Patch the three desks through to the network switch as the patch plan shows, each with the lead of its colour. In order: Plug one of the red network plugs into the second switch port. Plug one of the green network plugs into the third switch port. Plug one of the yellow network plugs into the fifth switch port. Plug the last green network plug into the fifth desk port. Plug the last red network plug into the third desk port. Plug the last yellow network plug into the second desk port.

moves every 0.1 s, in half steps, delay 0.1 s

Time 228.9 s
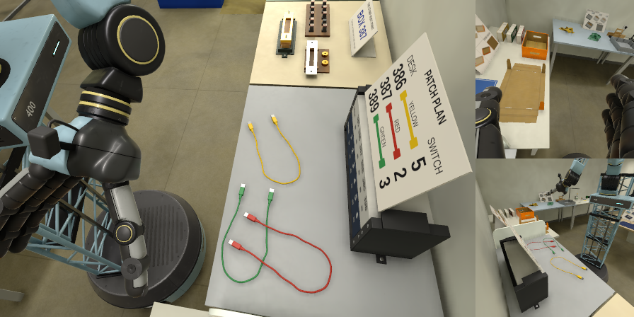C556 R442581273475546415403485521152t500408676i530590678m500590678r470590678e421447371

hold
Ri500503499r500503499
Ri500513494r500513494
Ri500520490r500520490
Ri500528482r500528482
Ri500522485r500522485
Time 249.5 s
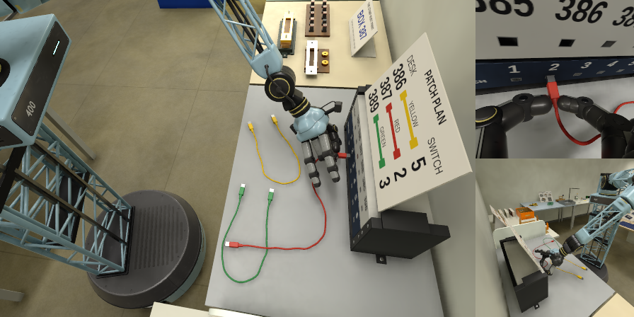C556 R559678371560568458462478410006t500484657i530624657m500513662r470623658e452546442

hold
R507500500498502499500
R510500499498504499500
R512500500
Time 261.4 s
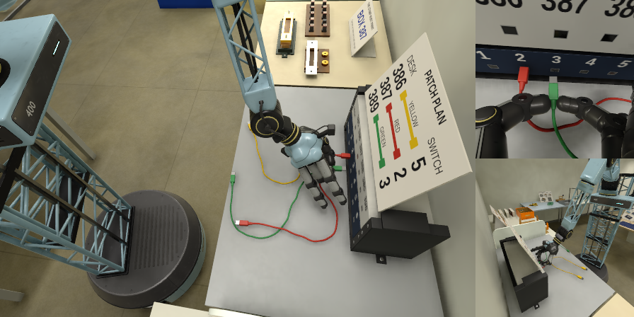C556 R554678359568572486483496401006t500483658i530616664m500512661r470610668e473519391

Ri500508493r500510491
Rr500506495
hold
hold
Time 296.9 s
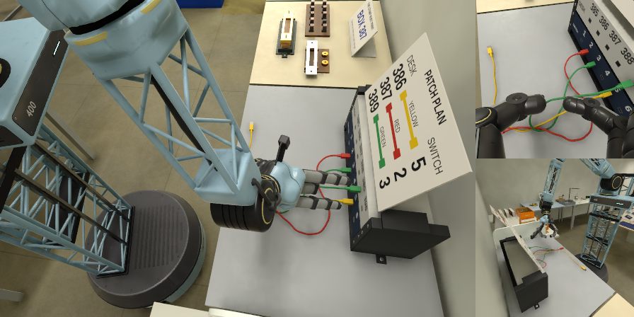C556 R519649340533571562590496456022t500476657i530622660m500521660r470623658e456492316

R455512504496436500500
R458514506494436498500
R459520504495438497500
R462522504497438498500e527534525
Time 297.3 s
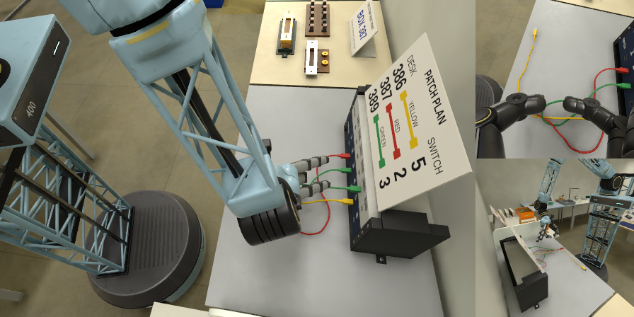C556 R508652342504573568600493502022t500476657i530622660m500521660r470623658e461496321

R464526500497436498500e527536525
R467530503498436496500e528538530
R470532502498438496500e529540536
R471536500498438496500e532542550
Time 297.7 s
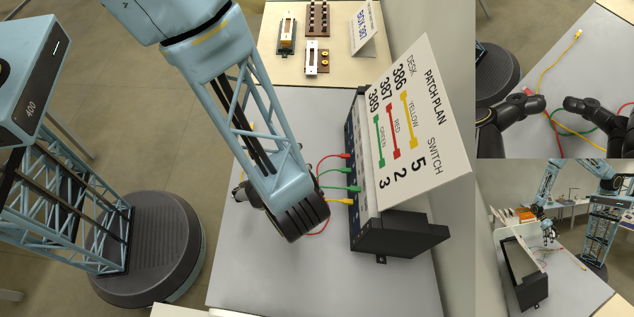C556 R500658342476575562588490547022t500476657i530622660m500521660r470623658e466504326

R475540498498438496500e540550578
R479544499499440497500e541556603
R484546499499446497500e537562605
R485546497499454497500e529560595
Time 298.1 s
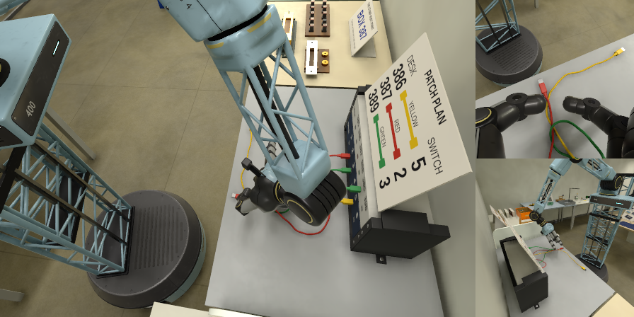C556 R495666341454576546559487580022t500476657i530622660m500521660r470623658e474514340

R488544497498464499500e521554578
R494542498498474499500e516550560
R497534501498484499500e511540543
R497522501e506526528
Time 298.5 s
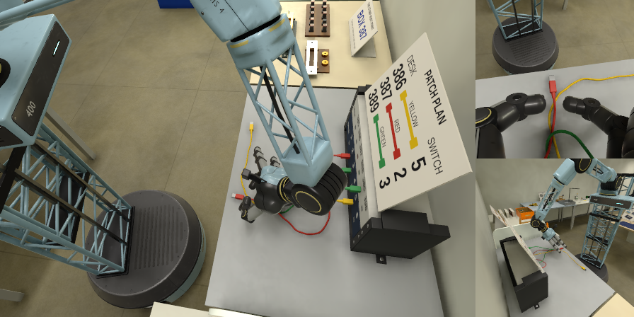C556 R492676340446577534538487592022t500476657i530622660m500521660r470623658e479526357

R498510499
hold
hold
R493502503500498500500
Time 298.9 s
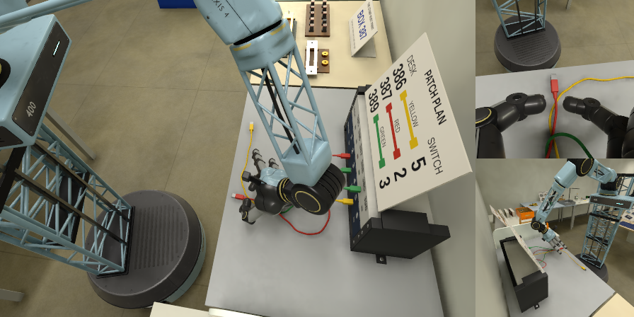C556 R492678340445577532537487592022t500476657i530622660m500521660r470623658e480529360

R486508507
R477516514500498500500
R469522518500496500500
R466528519500494500500
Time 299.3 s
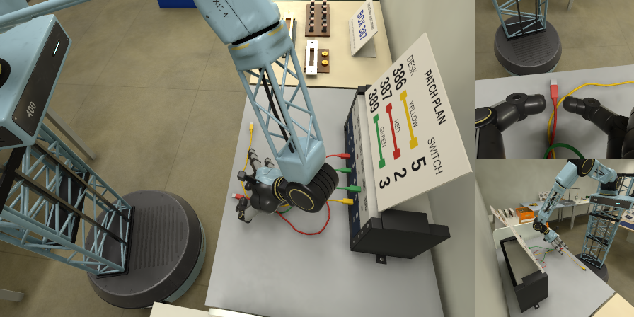C556 R488680342445577532535487593022t500476657i530622660m500521660r470623658e480530361

R472528518501494498500
R477528514500496500500
R482526510500498500500
R488524507
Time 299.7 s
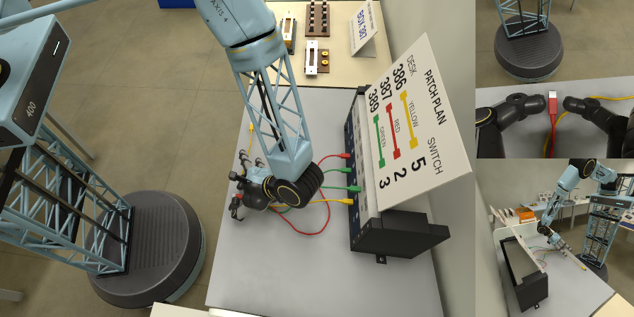C556 R482686345443577530532487594022t500476657i530622660m500521660r470623658e480532364

R493520503
R497514501
R500508500
R503504499
